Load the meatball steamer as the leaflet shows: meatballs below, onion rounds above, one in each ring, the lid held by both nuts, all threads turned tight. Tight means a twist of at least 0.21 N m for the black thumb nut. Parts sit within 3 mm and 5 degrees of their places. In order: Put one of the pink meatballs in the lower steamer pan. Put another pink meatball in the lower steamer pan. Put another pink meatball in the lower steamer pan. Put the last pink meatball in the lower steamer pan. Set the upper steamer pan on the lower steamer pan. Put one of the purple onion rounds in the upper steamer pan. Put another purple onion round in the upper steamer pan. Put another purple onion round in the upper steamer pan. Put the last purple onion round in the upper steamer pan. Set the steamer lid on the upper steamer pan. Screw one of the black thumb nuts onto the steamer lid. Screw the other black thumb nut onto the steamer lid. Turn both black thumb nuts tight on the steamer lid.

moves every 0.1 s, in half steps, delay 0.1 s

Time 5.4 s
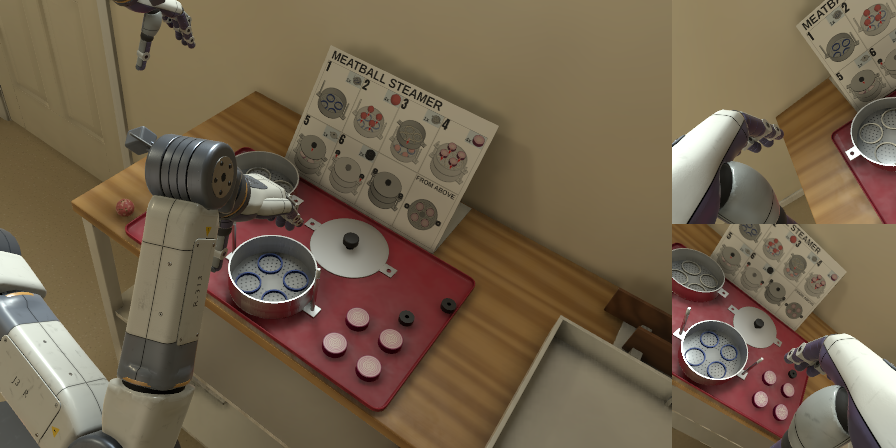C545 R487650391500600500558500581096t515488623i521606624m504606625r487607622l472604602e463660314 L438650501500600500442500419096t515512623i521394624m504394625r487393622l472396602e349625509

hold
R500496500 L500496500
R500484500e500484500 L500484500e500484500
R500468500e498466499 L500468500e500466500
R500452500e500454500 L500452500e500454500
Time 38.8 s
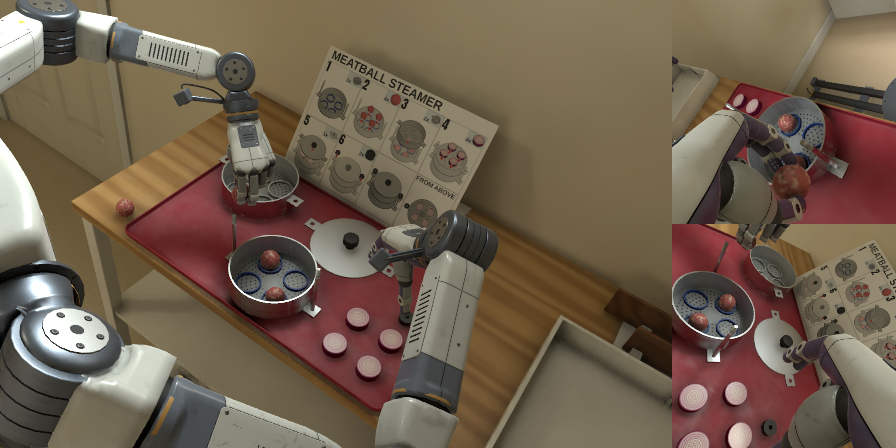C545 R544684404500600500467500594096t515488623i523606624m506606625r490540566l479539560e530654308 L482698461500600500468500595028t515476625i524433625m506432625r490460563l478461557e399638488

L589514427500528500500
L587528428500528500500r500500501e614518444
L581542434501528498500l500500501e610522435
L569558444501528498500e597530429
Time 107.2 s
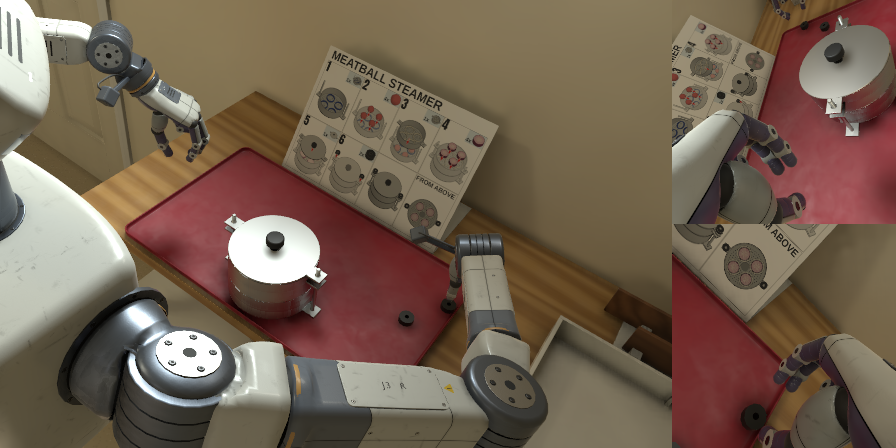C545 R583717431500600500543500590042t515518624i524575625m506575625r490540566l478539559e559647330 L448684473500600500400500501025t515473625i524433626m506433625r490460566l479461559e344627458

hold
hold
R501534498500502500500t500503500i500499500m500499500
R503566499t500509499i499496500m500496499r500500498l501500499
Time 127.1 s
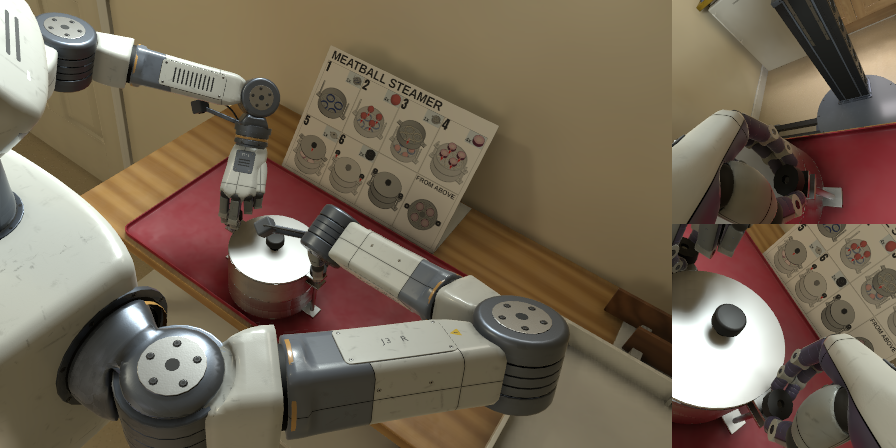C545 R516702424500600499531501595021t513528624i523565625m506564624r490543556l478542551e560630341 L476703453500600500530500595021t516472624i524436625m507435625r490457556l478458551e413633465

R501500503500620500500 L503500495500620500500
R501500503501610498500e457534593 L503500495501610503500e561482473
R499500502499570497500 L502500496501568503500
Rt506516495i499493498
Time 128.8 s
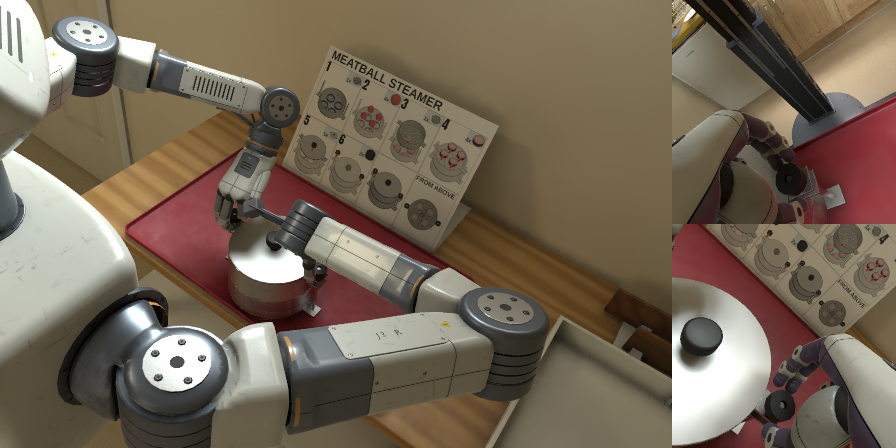C545 R516703424500600499520501598036t514521624i523572625m506573625r490541563l478540556e560630339 L476702453499600500520500598036t515478624i523427625m507428625r490459563l478460556e411633465

R503500499500404500500r500500502 L497500501500406500500r500500502
R502498501502424501500r500500502e501448489 L499500502498422499500r500500502l501500502
R502498501501440503500l501500501 L500500500499438497500r500500502e439494509
R502498501499448502500 L500500500501448498500
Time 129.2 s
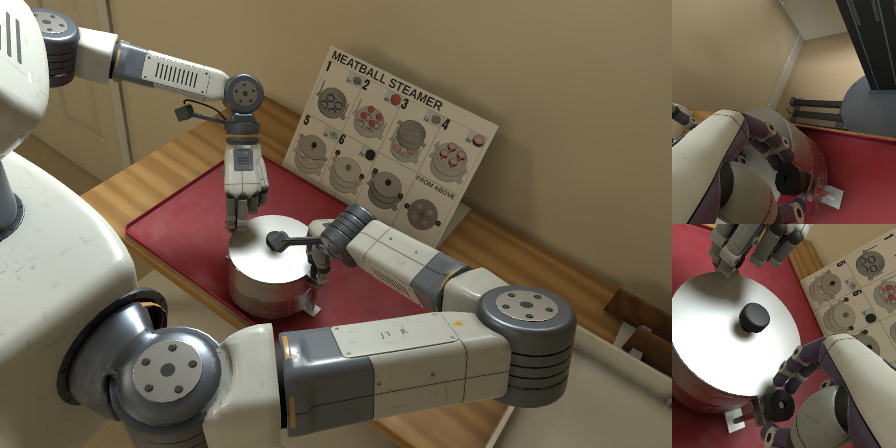C545 R516703424500600500473501596036t515521624i523572625m507573625r490540565l478540558e561619336 L476702453499600500473500596036t515479624i523427625m507428625r490459566l478460558e396633468

R504500502500450500500 L500500500501448498500l500501501
R504500502500448500500l500499501e497494510 L498500499500446500500
R502500501500444500500 L498500499500446500500
R499500502500442500500 L500498500500444500500l501500500e457482500
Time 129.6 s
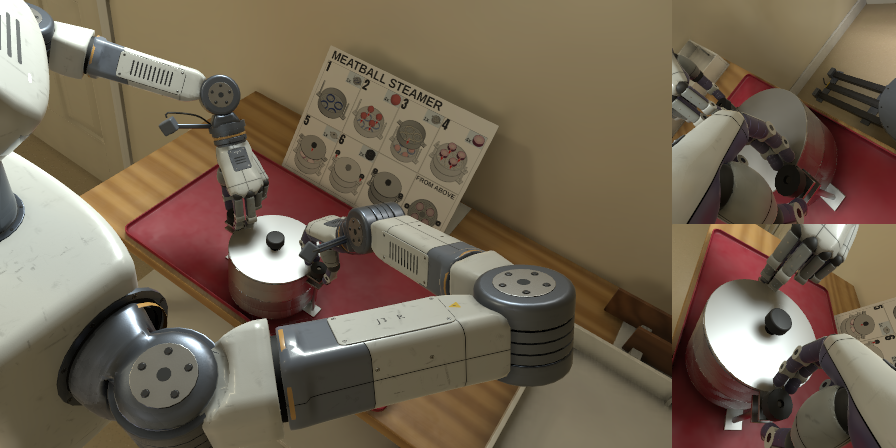C545 R516702424501600500441501580036t515521624i523572625m507573625r490540566l479539559e560618339 L476702453499600500440500580036t515479624i523427625m507428625r490460566l478461559e387631469

R498502499500442500500 L500500500501442498500
R498500499502442501500 L500500500501444498500e470464501
R498500499501442503500 L497502501500444500500e480452499
R500498500499444502500 L499500502500444500500
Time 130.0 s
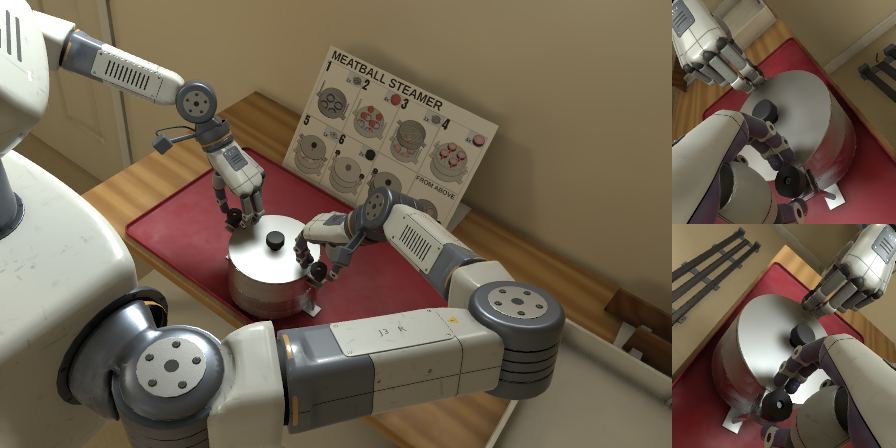C545 R516702424500600500414500550036t515521624i523572625m507573625r490540566l478539559e560627341 L476702453499600500413499550036t515479624i523427625m507428625r490460566l479461559e381624469

R502500501500446500500 L500500500500446500500
R500500500501446498500e485514542 L501498498500446500500
R500500500500448500500 L499498497500448500500e509456496
R500500500498450499500 L499498497500450500500e494496499
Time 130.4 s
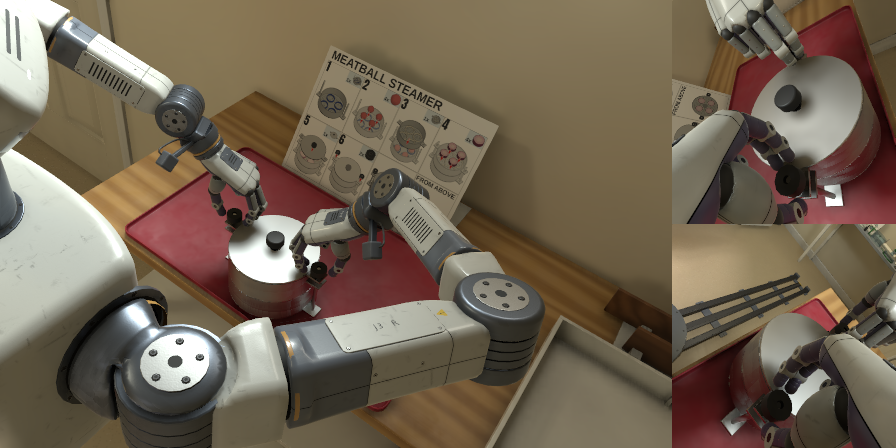C545 R516702424500600500401500514036t515521624i523572625m507573625r490540566l478539559e557630349 L476702453499600500401499514036t515479624i523427625m507428625r490460566l479461559e381614468

R500502500498452499500 L498502499498452499500e481540502
R499500502500452500500 L501500503500452500500
R499500502500446500500 L499502502500446500500
R500500500501430498500e468498562 L502498501502428501500
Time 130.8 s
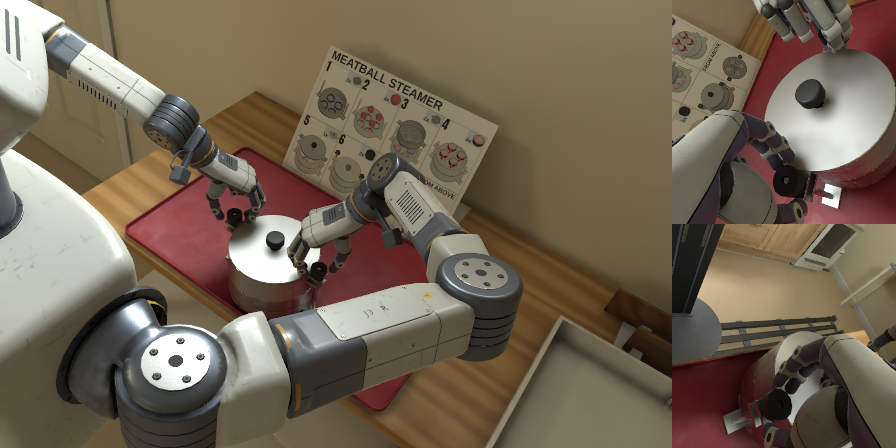C545 R516702424499600500402500479036t515521624i523572625m507573625r490540566l478539559e553632357 L475702453499600499402499480036t515479624i523427625m507428625r490460566l479461559e378621468

R500500500499412497500 L502500501501410498500
R500500500499398497500e449494577 L502498501501396498500e555542503
R499500502498388499500 L501500503500386500500
R502502501498382499500e447486567 L502500501502382501500e604532495
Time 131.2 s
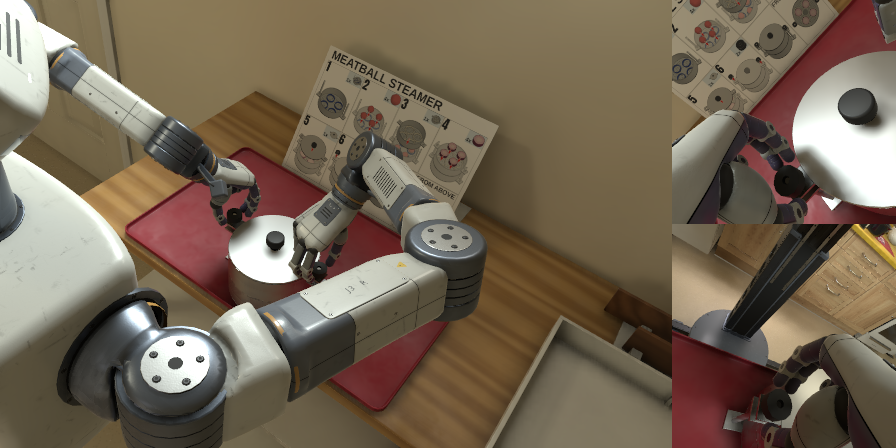C545 R516702424500600500438500422036t515521624i523572625m507573625r490540566l478539559e544631371 L476702453500600499438499422036t515479624i523427625m507428625r490460566l479461559e387630469

R502502501499384497500 L501502498502384501500
R502500501501420498500 L502498496501418503500
R498500499501464498500 L500500496501462503500
hold
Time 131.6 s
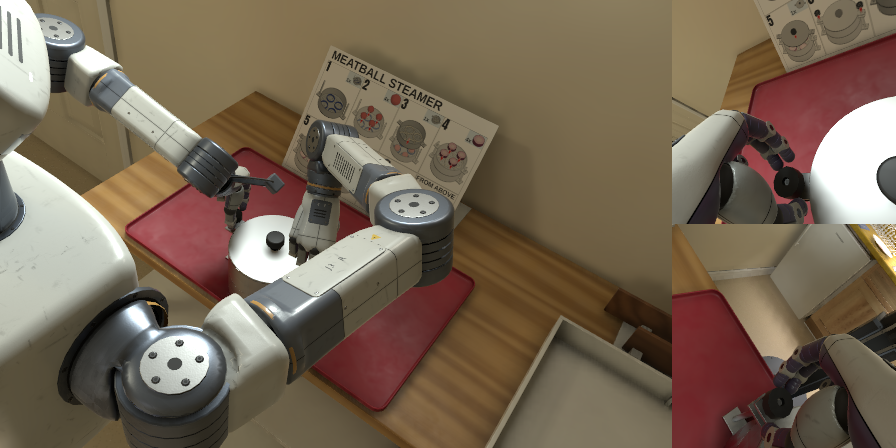C545 R516702424500600500489500401036t515521624i523572625m507573625r490540566l478539559e539629378 L476702453501600500490500400036t515479624i523427625m507428625r490460566l479461559e401636467

R498500499498498499500
hold
R502500501500500500500
Rt500509501i500492501m500490500 Lt500491500i500508500m500505500
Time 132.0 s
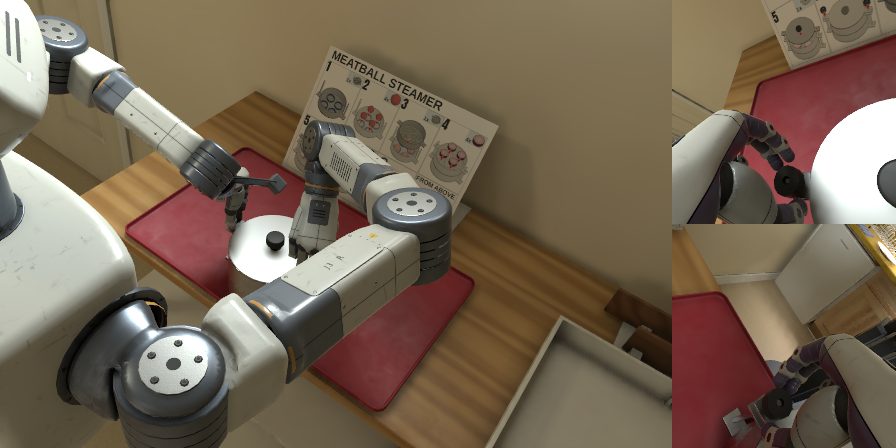C545 R516702424500600500490500400036t515521624i523572625m507573625r490540566l478539559e538629378 L476702453500600500490500400036t515479624i523427625m507428625r490460566l479461559e402636467

R501500498t500502500i500499500m500498499 L500502500t500490500i500510500
R499500497500502500500t500501500i500498500m500497500 L499502502t500496500i500504500m500505500
Rt500505500i500495500m500499500 Lt500502500i500502500m500505500
R499502502500502500500t501508499i500494499m500495499 L499502502500502500500t500498500m500501500
